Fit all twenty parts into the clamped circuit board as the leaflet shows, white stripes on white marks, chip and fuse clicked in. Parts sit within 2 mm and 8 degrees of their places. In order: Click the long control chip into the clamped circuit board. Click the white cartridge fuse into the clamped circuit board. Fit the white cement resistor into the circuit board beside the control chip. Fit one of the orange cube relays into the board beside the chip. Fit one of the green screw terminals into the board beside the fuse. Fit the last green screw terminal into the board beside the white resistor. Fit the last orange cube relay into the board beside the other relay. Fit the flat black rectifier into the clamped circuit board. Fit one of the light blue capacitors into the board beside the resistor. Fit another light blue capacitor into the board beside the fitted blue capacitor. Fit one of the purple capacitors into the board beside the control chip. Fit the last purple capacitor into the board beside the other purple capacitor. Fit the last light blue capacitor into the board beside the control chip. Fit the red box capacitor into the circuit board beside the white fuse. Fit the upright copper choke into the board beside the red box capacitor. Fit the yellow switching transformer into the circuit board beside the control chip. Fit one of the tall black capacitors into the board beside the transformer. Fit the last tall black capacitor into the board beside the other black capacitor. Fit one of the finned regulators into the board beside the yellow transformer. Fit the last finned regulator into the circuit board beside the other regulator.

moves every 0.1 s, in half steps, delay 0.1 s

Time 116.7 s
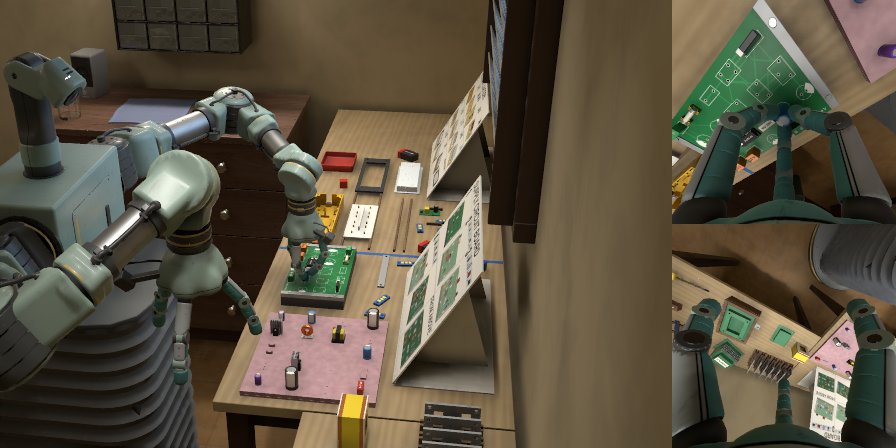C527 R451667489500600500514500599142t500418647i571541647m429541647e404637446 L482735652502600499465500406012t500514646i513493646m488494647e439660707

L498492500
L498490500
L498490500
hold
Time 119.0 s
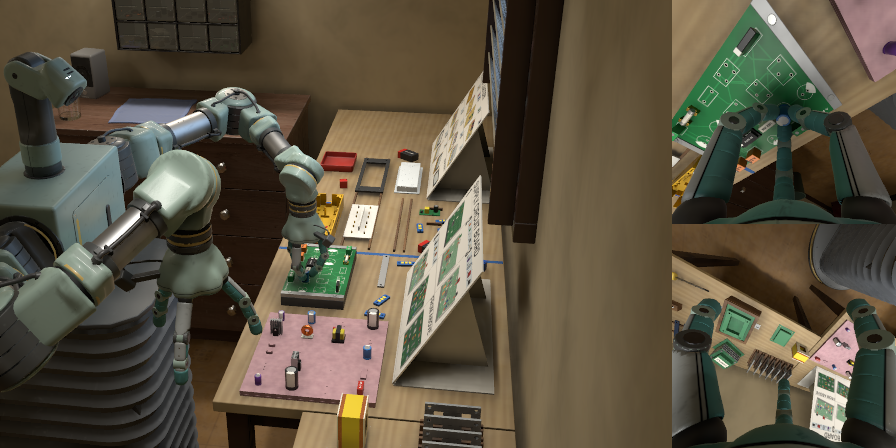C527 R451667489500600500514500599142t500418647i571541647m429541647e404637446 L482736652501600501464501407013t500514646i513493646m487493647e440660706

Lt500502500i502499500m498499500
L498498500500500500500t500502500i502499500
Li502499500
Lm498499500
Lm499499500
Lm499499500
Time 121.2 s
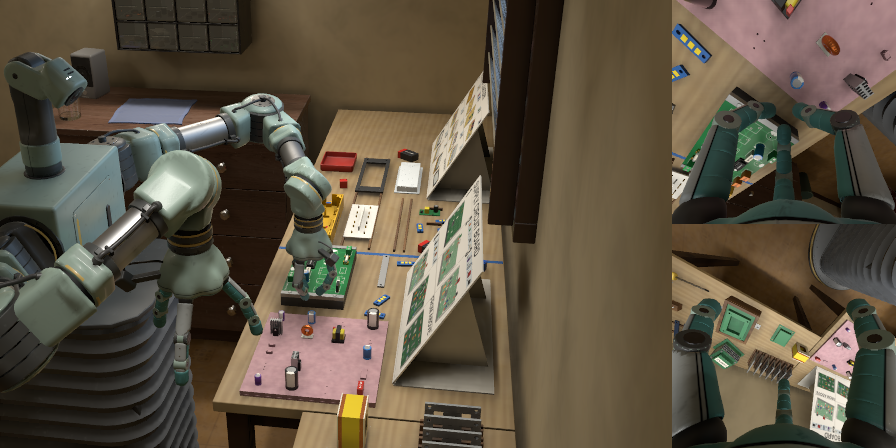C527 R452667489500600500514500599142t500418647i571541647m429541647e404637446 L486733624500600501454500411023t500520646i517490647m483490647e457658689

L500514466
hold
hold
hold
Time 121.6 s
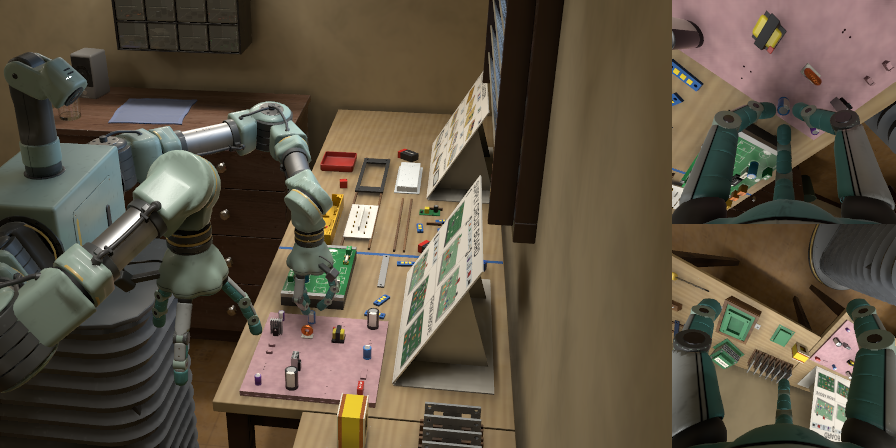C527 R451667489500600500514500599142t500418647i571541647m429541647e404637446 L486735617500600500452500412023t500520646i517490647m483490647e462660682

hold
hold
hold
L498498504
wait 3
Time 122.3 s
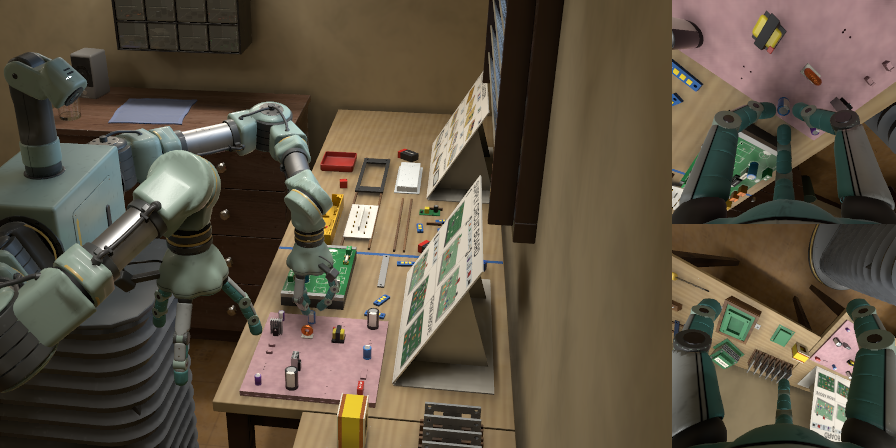C527 R451667489500600500514500599142t500418647i571541647m429541647e404637446 L486735617500600500452500412023t500520646i517490647m483490647e462661682

hold
L500498502
L500502502
L498508502
L498516500
L498520500
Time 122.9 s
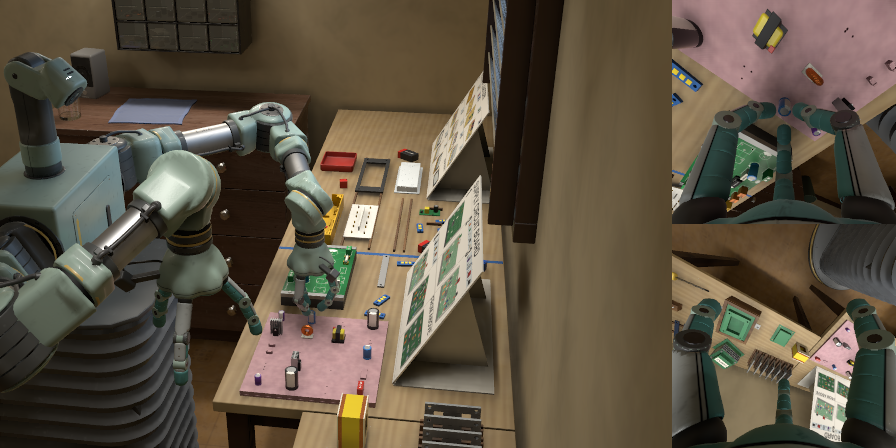C527 R451667489500600500514500599142t500418647i571541647m429541647e404637446 L486737618500600500452500412023t500520646i517490647m483490647e462661682

L498520500
L498516502
L498510502
hold
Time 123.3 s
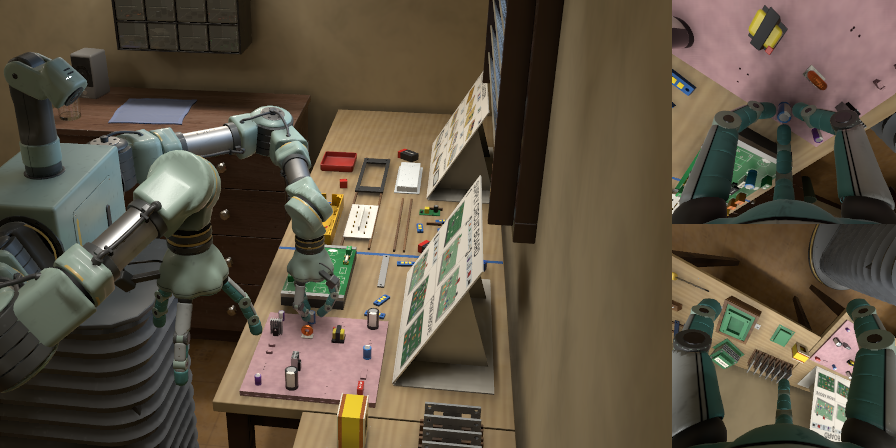C527 R451667489500600500514500599142t500418647i571541647m429541647e404637446 L486740618500600500452500412023t500520646i517490647m483490647e462663682

hold
hold
L498498500t500496500i495503500m505503500
hold
Lt500496501i495503500m505503500
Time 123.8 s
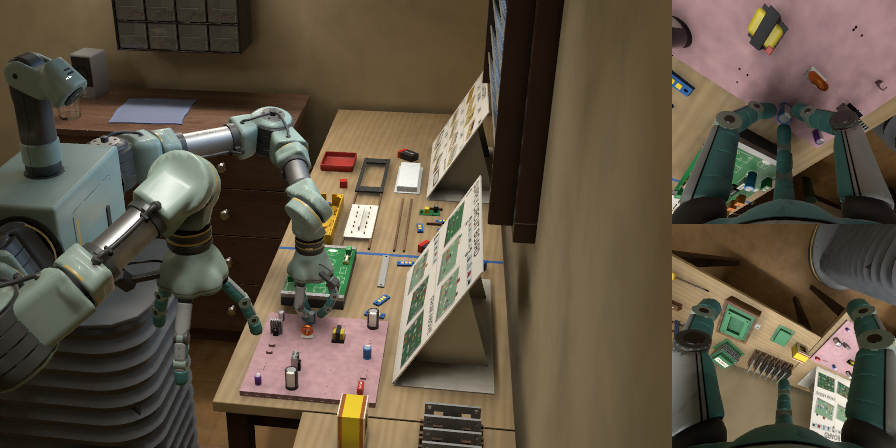C527 R451667489500600500514500599142t500418647i571541647m429541647e404637446 L486740618500600500452500412019t500518646i515492647m485491647e462663682

Lt500496501i495503500m505503500
Lt500499500i498501499m502501499
Lt500497498i494503497m506503497
Lt500495496i492505495m508504495
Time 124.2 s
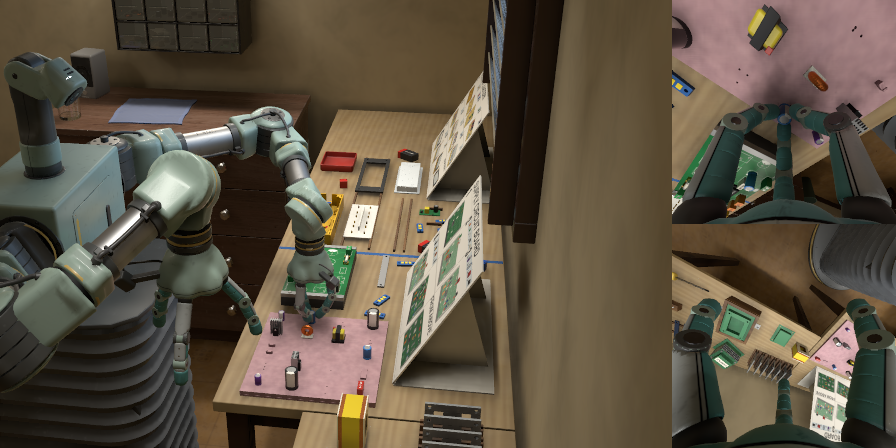C527 R451667489500600500514500599142t500418647i571541647m429541647e404637446 L486740617500600500452500412013t500516647i512493647m488493647e462663682

Li492504496
Li493504496m507504496
Lt500495498
hold
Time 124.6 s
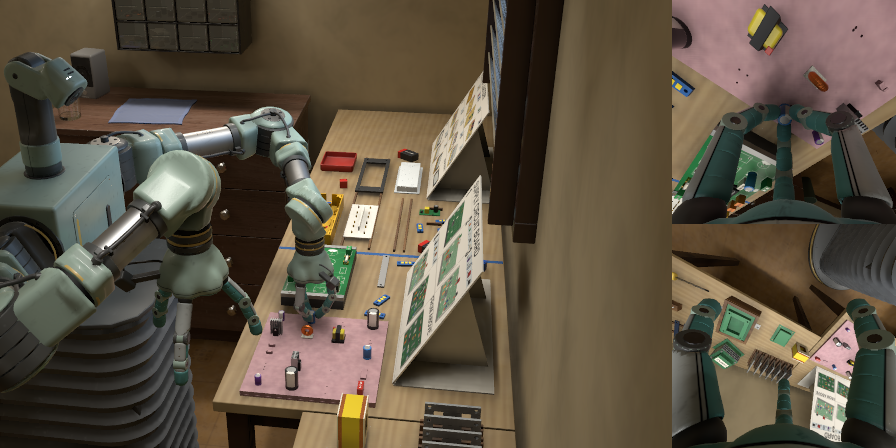C527 R451667489500600500514500599142t500418647i571541647m429541647e404637446 L486740617500600500452500412012t500515646i512494647m488493646e462663682

hold
L498486502
L496472508
L494448530
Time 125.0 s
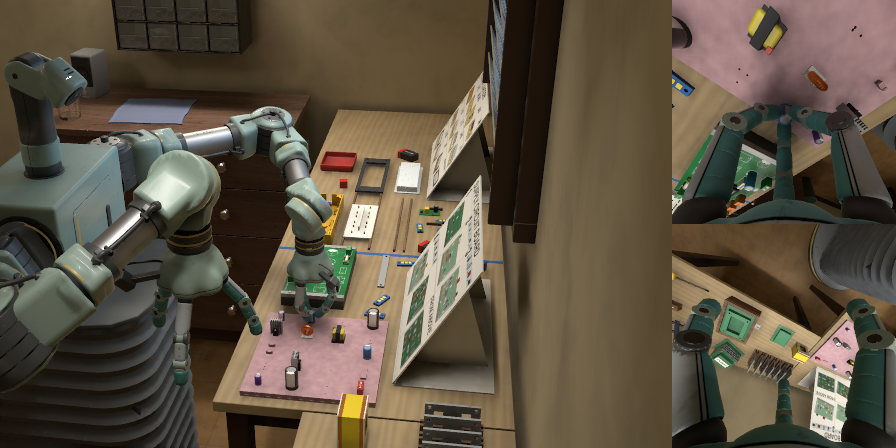C527 R451667489500600500514500599142t500418647i571541647m429541647e404637446 L486740618500600500452500412012t500516646i512494647m488493646e462663682

L485430559
L477436599
L469458626
L471492624
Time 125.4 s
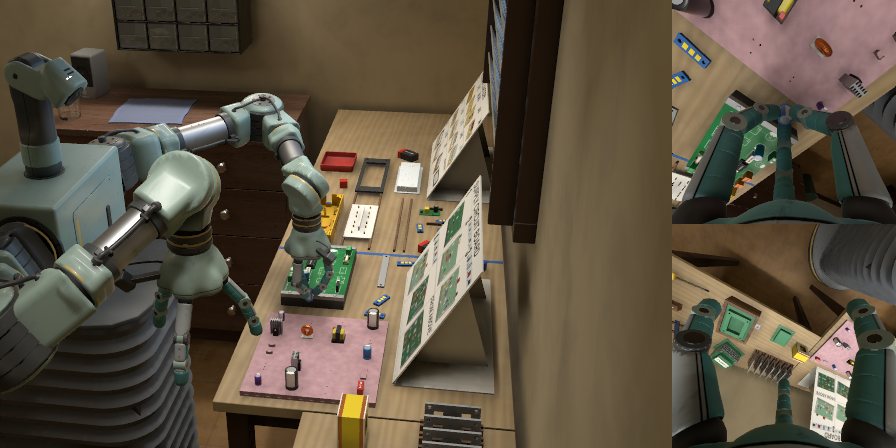C527 R451667489500600500514500599142t500418647i571541647m429541647e404637446 L484730628501600500452500412012t500516646i512494647m488494646e457658689

L475516599502500502500
L485526559
L494522528
L496514508
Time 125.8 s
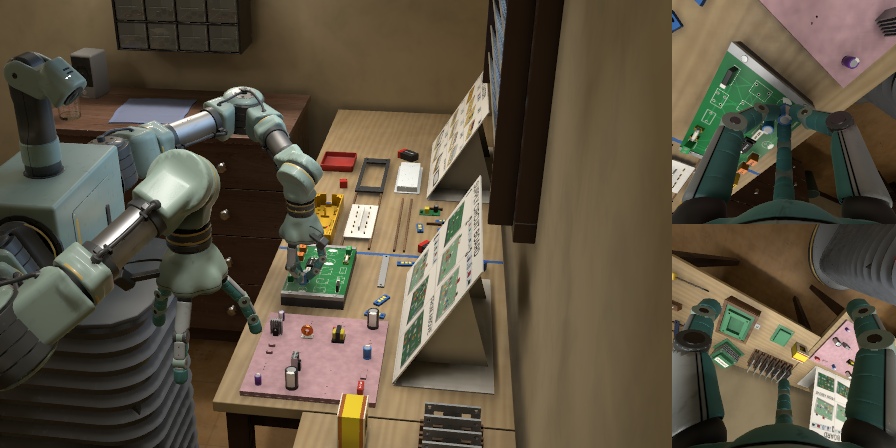C527 R451667489500600500514500599142t500418647i571541647m429541647e404637446 L481732643500600500452500412012t500516646i512494647m488494646e446658702

hold
hold
hold
hold
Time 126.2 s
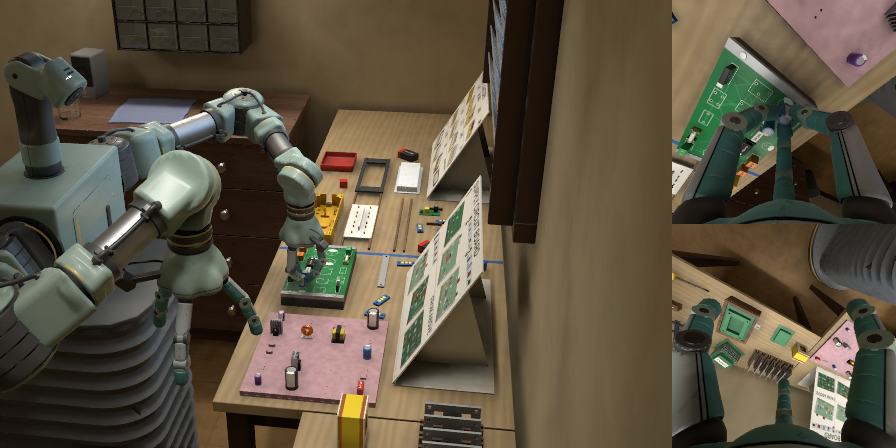C527 R451667489500600500514500599142t500418647i571541647m429541647e404637446 L481734643500600501452500412012t500516646i512494647m488494646e445659702

Lm506504497
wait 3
L498496498
hold
hold
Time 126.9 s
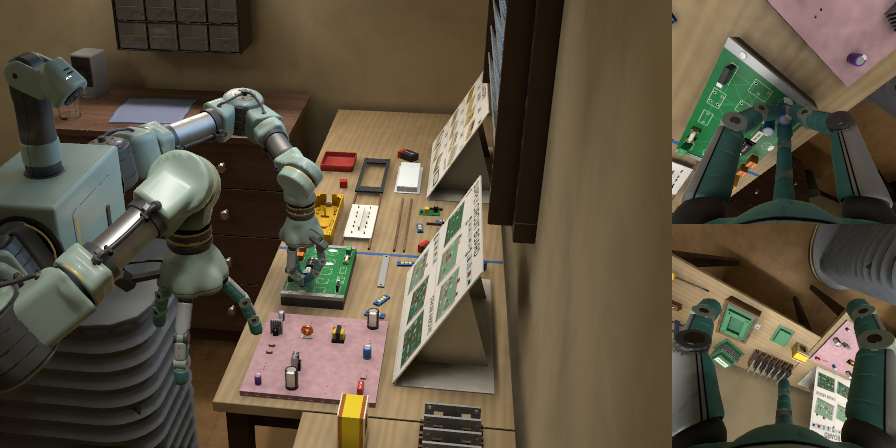C527 R451667489500600500514500599142t500418647i571541647m429541647e404637446 L481734643500600501452500412012t500516646i512494646m488494646e445659702

L500498500502496500500
L500500502504494502500
L500502502
hold
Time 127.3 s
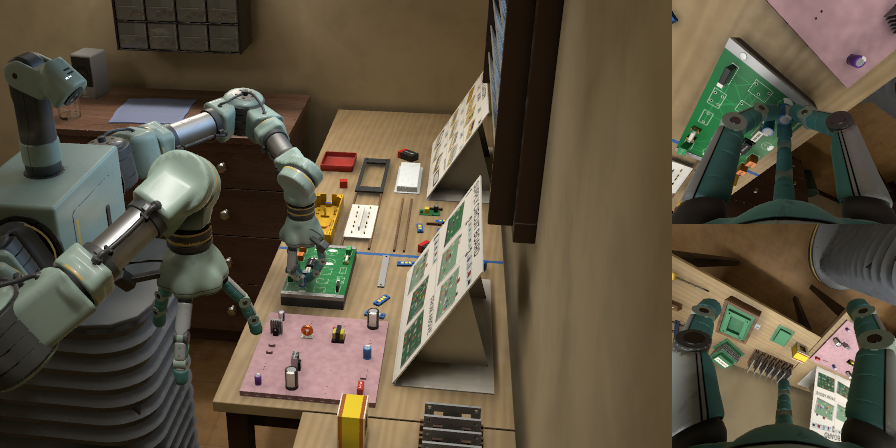C527 R451667489500600500514500599142t500418647i571541647m429541647e404637446 L481734643499600502454501411012t500516646i512494646m488494646e446659701

L498504500
L498504500
L498506500
L498506500
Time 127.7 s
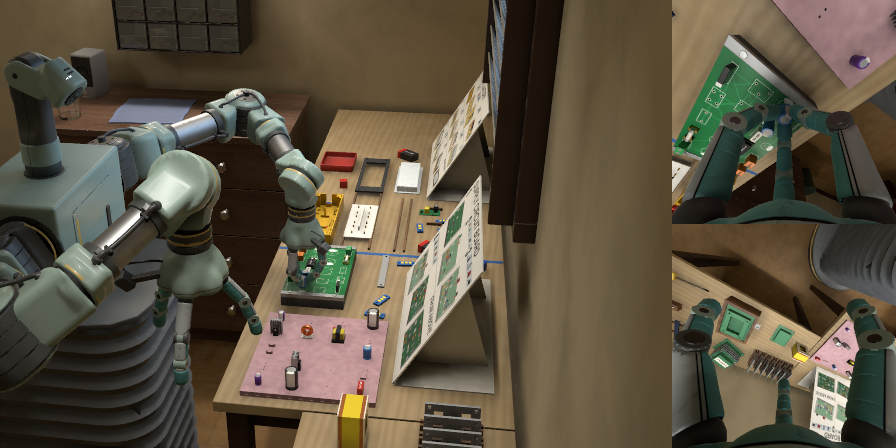C527 R451667489500600500514500599142t500418647i571541647m429541647e404637446 L481735643499600502455502411012t500516646i512494646m488494646e446659701

hold
hold
hold
hold
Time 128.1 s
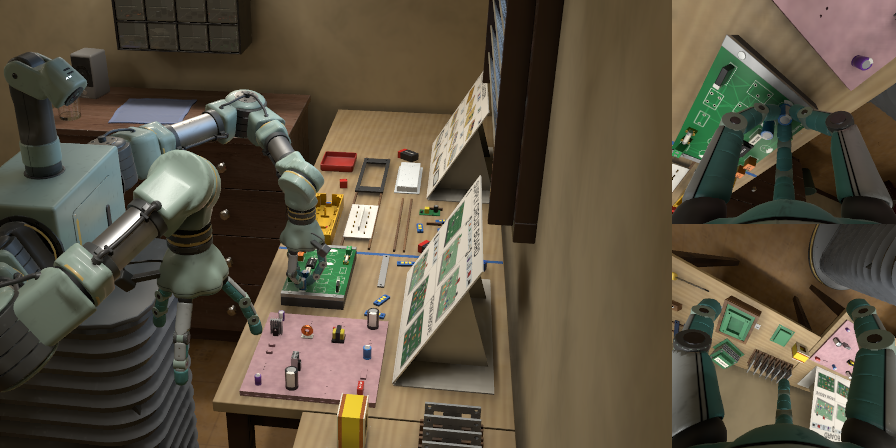C527 R451667489500600500514500599142t500418647i571541647m429541647e404637446 L481736643499600502455502411012t500516646i512494646m488494646e447660701

L498500500
L498502500t500496498i495502498m504503498
Lt500499499i498501499m501501499
Lt500501500i501500500m499500500
Lt500502500i502499500m498499500
Lt500503500i503499500m498499500
hold
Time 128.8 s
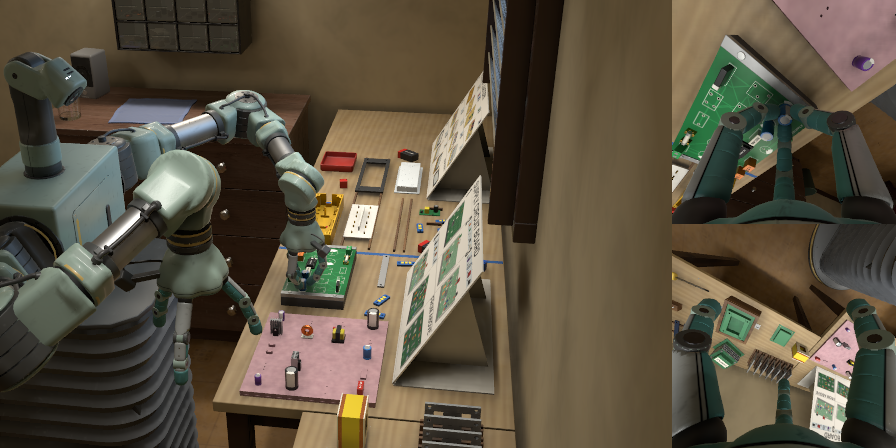C527 R451667489500600500514500599142t500418647i571541647m429541647e404637446 L481736643499600502455502411016t500517646i513493647m486493647e447660701

Lt500501500i503498500m498498500
hold
hold
Li500499500
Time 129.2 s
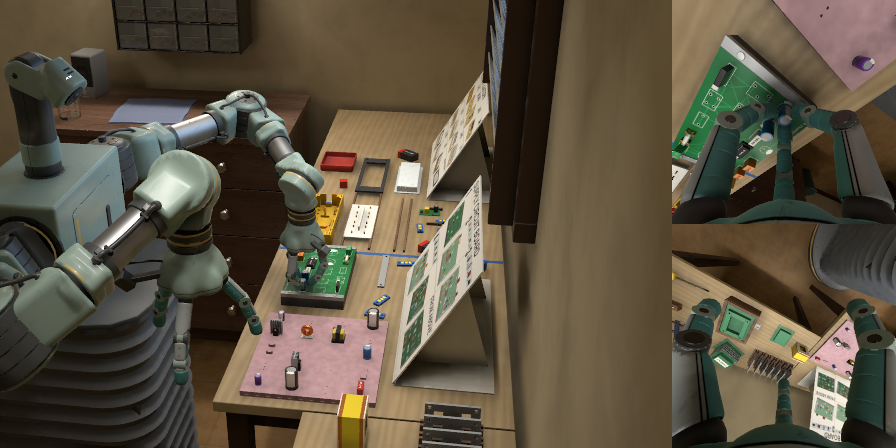C527 R451667489500600500514500599142t500418647i571541647m429541647e404637446 L481736643499600502455502411021t500519646i516491647m484491647e447660701

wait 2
L498490500
L498482500
L498468500
L498458496500504500500
L491462482500516500500
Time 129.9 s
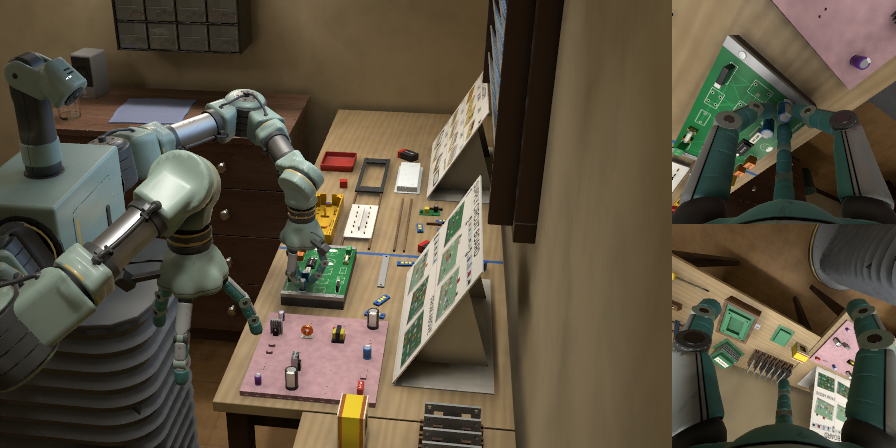C527 R451667489500600500514500599142t500418647i571541647m429541647e404637446 L481733643499600502454502411021t500519646i516491647m484491647e446658701

L480474463500534500500m501500500e519478481
L466494432498560498500t500497499i495503498m505503498e534484466
L457508408498582498500t500499500i499501500m501500500
L452524398496590500500t500498499i496502498m504502498
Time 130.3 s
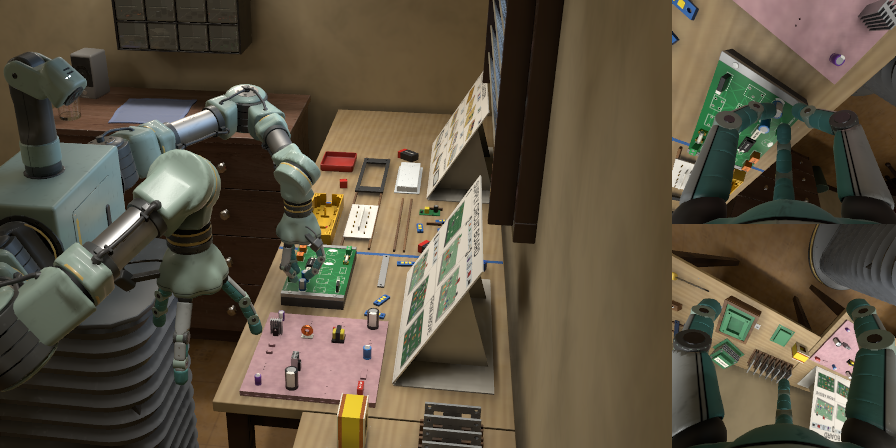C527 R451667489500600500514500599142t500418647i571541647m429541647e404637446 L479730638500600502441502419019t500518646i515491646m485491646e448656699

L455536402496586500500t500500501i502499501m498499501
L464534426496566502500
L475526453498542500500t500501501
L487512479498522500500
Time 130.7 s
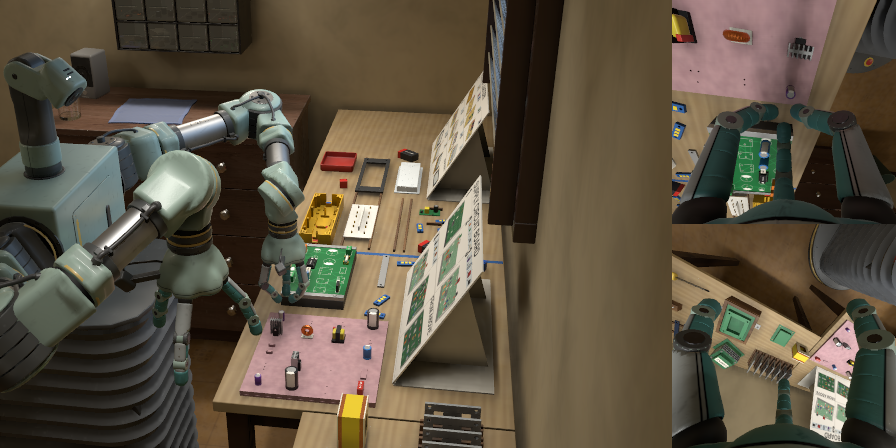C527 R451667489500600500514500599142t500418647i571541647m429541647e404637446 L471735622500600501409500458018t500517647i515491646m485492646e458657687

L494506492
hold
hold
hold
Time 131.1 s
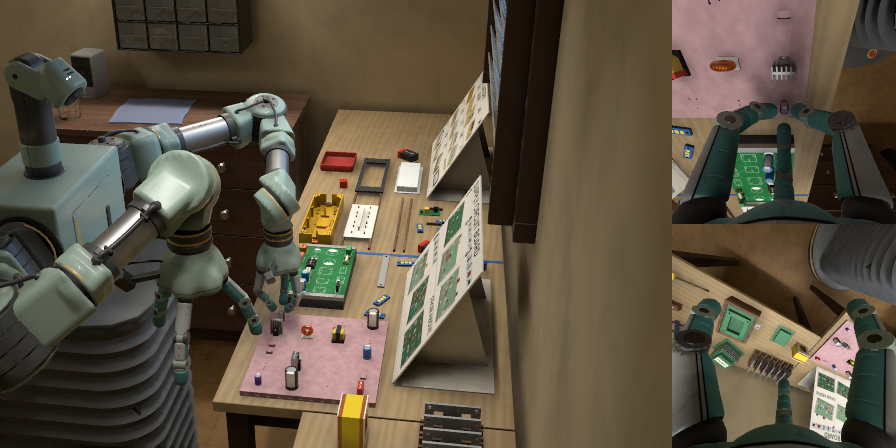C527 R451667489500600500514500599142t500418647i571541647m429541647e404637446 L470737620500600500407500464019t500518647i515491647m485491647e459657686

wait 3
L498498502
hold
hold
L498500502
L498502502
L498508502
L498514500
